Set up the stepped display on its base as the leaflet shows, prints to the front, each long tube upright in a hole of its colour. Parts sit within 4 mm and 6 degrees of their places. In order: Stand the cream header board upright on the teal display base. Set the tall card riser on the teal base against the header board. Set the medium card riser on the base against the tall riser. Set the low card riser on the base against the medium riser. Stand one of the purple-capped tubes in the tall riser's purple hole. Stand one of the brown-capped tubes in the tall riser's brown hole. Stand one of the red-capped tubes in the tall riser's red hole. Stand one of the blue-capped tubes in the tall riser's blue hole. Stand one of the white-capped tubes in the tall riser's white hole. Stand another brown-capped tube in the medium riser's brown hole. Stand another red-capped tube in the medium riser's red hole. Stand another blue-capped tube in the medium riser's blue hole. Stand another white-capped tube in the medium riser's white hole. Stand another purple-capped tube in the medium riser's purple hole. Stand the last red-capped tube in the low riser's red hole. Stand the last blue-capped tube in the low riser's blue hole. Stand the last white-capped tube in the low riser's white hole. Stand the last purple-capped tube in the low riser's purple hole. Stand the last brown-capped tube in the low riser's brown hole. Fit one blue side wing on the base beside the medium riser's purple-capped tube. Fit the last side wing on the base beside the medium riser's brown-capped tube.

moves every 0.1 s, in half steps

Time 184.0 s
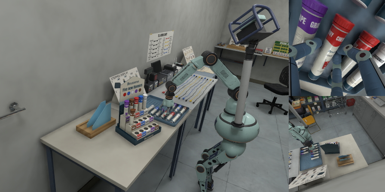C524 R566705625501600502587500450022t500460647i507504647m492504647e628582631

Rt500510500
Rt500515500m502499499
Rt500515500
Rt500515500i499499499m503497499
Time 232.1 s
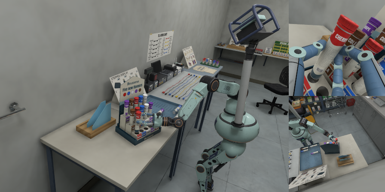C524 R509672541400500499499500600018t500470650i507507646m493507646e623615583

R502520500499500498500
R500528500
R500532500
R501534502
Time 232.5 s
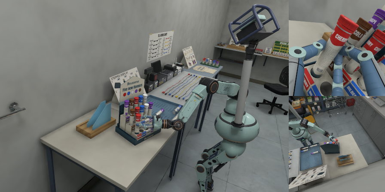C524 R509677541400501499499501600018t500470650i507507646m493507646e622619583

R501532502
R500524502
R500516500
R500508500
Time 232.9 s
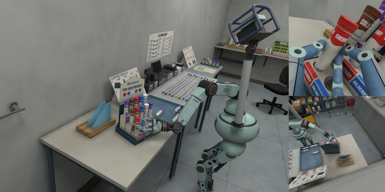C524 R509683541400501499499501600018t500470650i507507646m493507646e621623582

hold
hold
Rt500487499i500495500m500495500
Rt500485498i499492500m501492500
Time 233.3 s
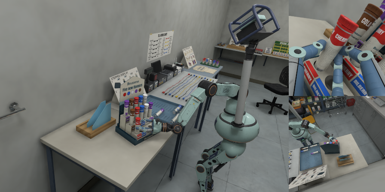C524 R509683541400501499499501600018t500468650i507506646m493507646e621623582

Rt500486498i499490500m501490500
Rt500484497m501492500
R502502500t500494500i499501500m501497500
Rt500500501i499505500m501502500
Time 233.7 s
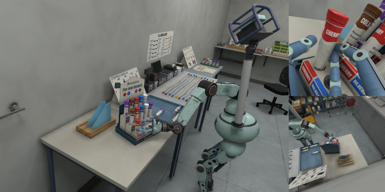C524 R510683542400501499499501600028t500449647i508498647m493498647e621623582

Rt500506502m501508499
Rt500506501m499509500
Rt500506499i499502499m500504499
Rt500505499m499500500
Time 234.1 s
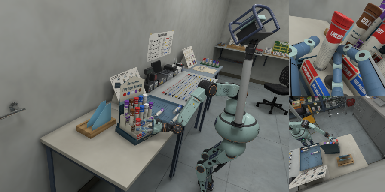C524 R510683541400501499499501600025t500456648i508503647m493506647e621623582

Rt500504499m500498500
Rt500502499
hold
R505500503501500502500t500501499
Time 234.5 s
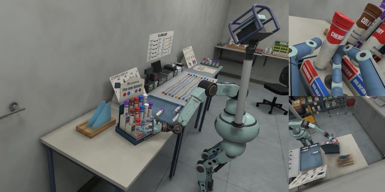C524 R510683542400500499499501600022t500460647i507504647m492505647e621623582

R517498508
R538492511500502500500
R560488515497506495500
R570488533493518488500
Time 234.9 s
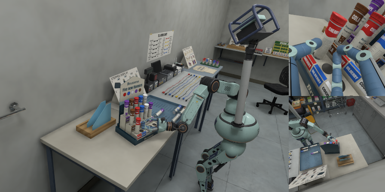C524 R520682545400503502502502600022t500461646i507504647m492505647e623616582

R567492553486532480500
R567496565484540473500
R566498576483544469500
R566496578481546469500
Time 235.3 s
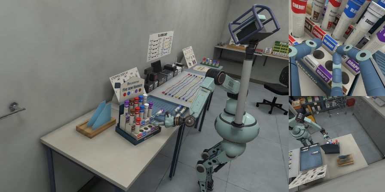C524 R534681561407524528531510594022t500461646i507504647m492505647e630601583

R567498580479546466500
R567500580479546468500
R563500579478546470500
R563500581478546472500
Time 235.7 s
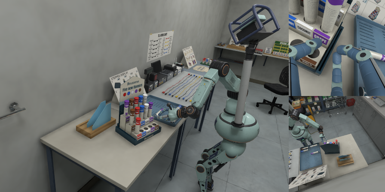C524 R549682579428549549562514577022t500461646i507504647m492505647e635589589

R562502583476546474500
R560506582473544477500
R559506586470544480500
R559508588467544484500
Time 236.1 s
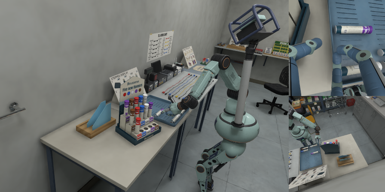C524 R562684598454570555585515551022t500461646i507504647m492505647e638579599

R559510588466544486500
R555514587465544490500
R555514589463544493500
R555514589465544494500
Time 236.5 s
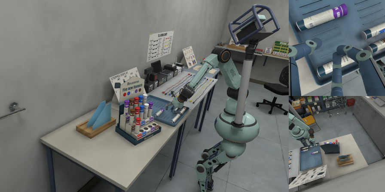C524 R575687618476586545597518516022t500461646i507504647m492505647e641571614

R556514592465544494500
R557514590465544494500
R557516590465544494500
R555516589465542494500
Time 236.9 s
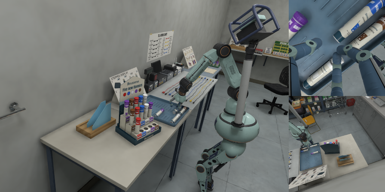C524 R587691637493596525597513480022t500461646i507504647m492505647e647565630

R553514587466540494500
R549512578470536495500
R542512566474532496500
R529508544482522498500
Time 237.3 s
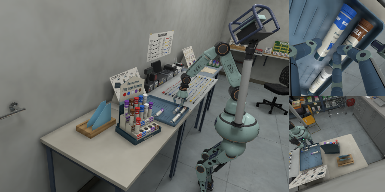C524 R597694653500600505589502454022t500461646i507504647m492505647e651564642

R516504527490514498500
R507502512496506499500
hold
hold
hold
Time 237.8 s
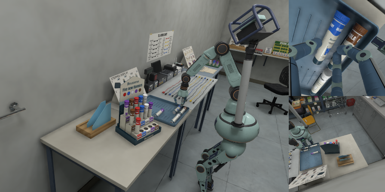C524 R599694655500600502587500450022t500461646i507504647m492505647e651564645

R500506500
R500512500
R500524500
R500532500500500498500
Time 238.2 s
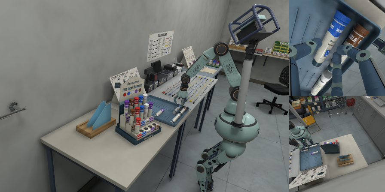C524 R599697655501600502587500450022t500461646i507504647m492505647e649565645

R500536502
R500534502
R498526501
R497514503
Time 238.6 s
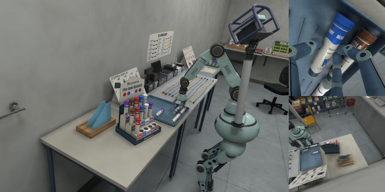C524 R598704656502600502587499450022t500461646i507504647m492505647e644569646

R498506501
hold
R500500500
hold
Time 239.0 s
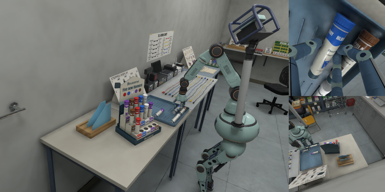C524 R598705656502600502587500450022t500461646i507504647m492505647e643570646

Rt500510500
Rt500515500
Rt500515500
Rt500515500i500498500m501497499
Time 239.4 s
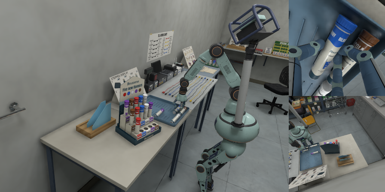C524 R598705656501600502587500450019t500467648i507507647m492507648e643570646

Rt500517498i500494499m502494497
Rt500520496i500491499m503491496
Rt500525492i499487498m504488495
Rt500527489i499484496m505485494
Rt500528489i498484495m506482493
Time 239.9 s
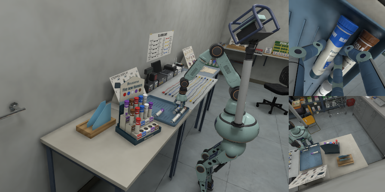C524 R598705656501600502587500450018t500470650i507507648m492507647e644569646

hold
hold
R502490499t500510495i500496498m501496499
R500474498500498500500t500514493i500493497m501493498
R494454492504494501500t500517492i500490496m502490497
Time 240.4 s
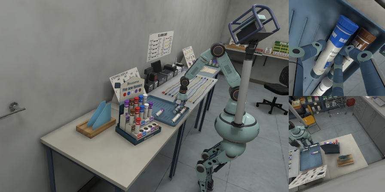C524 R598701656501600503587500451019t500469648i507508647m492508648e645568646

R486442480510490502500t500522490i500486495m502487495
R471448456519480505500t500527488i498484495m503484494
R459460432530468505500t500528488i497483495m504483493
R451468420537462507500
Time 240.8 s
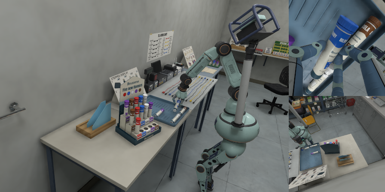C524 R591690645495598520595511469018t500470648i508507647m493508647e651563638

R446474415541460510500
R445474411540458512500
R447474413538458511500
R447474413541458510500
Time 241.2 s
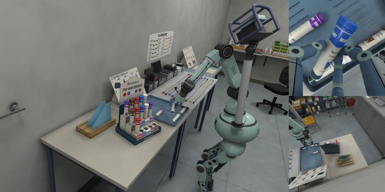C524 R579684626477587544597523505018t500470648i508507647m493507647e648565624

R445474411541458510500
R445474411541458510500
R448476416541458510500
R448476416540456512500
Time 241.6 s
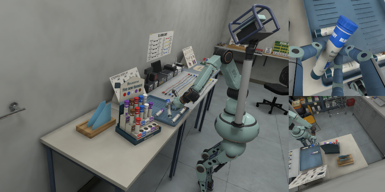C524 R567678607454568558588523543018t500470648i508507647m493507647e643571608

R446476415540456512500
R446476415541458510500
R448476416539458509500
R446478415538458511500
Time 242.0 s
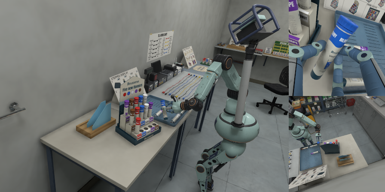C524 R555671587431545556567511573018t500470648i508507647m493507647e640579596

R446478417538458511500
R445484423534458512500
R440488426529458515500
R434496433522460518500
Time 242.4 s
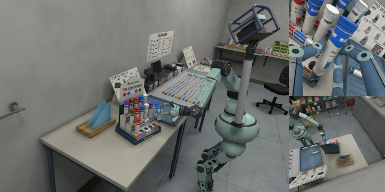C524 R542667569412524541542497591018t500470648i508507647m493507647e637587588

R430502434516462520500
R426510439507462520500
R423516444501462521500
R429518454497468520500
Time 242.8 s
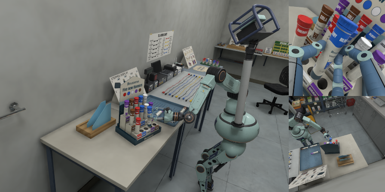C524 R526669554402508517517497599018t500470648i508507647m493507647e630598585

R437518462496472518500
R457514475497480512500
R474508490498488508500
R486504497
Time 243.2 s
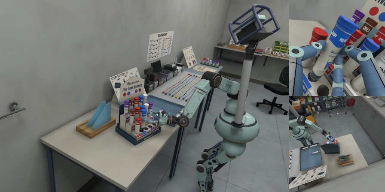C524 R518671548400500505505500600018t500470648i508507647m493507647e625608585

hold
R500502502500498500500
hold
hold
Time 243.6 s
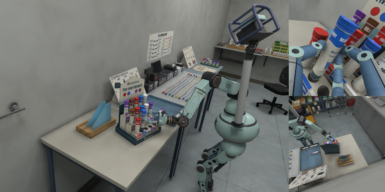C524 R518671548400500504504500600018t500470648i508507647m493507647e625608585

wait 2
R500502502
R498506501
R498514501498500500500
R498522500
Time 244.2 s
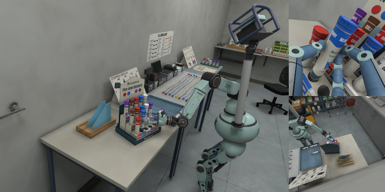C524 R517673549400500504504501600018t500470648i508507647m493507647e624609585

R498526500498500500500
R500530500
R500532502
R500530502
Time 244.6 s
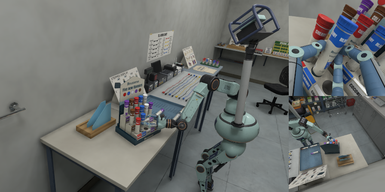C524 R517679549400500504504501600018t500470648i508507647m493507647e623614584

R501524502
R502514500
hold
R500502500
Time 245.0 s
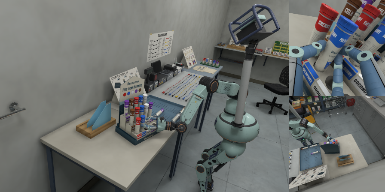C524 R517683549400500504504501600018t500470648i507507647m493507647e622617584

hold
hold
Rt500491500i499495499m500495499
Rt500484499i499492499m501492499
Ri498490498m501489498
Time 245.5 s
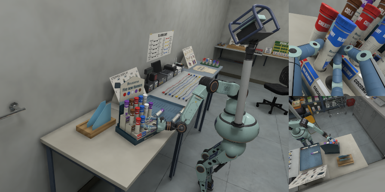C524 R517683549400500504504501600021t500462648i507504647m492504647e622617584

Rt500485498i498492498m502491498
Rt500497499i499500499m502496498
Rt500503500i500505500m502502499
Rt500508501i500506501m502508500
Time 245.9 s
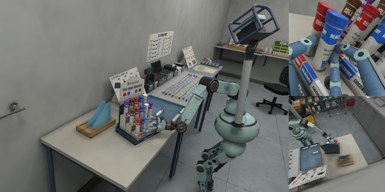C524 R517683549400500504504501600025t500453646i507499646m493499646e622617584

Rt500506501m501510501
Rt500504500m500504500
Rm499500501
Rt500502500m499497500
Rt500501500
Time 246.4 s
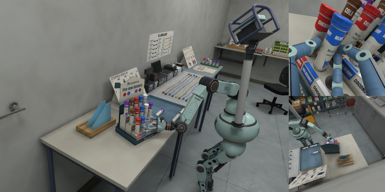C524 R517683549400500504504501600023t500460647i508504647m493505647e622617584

hold
R507500504
R517498508501500502500
R537494509500502500500
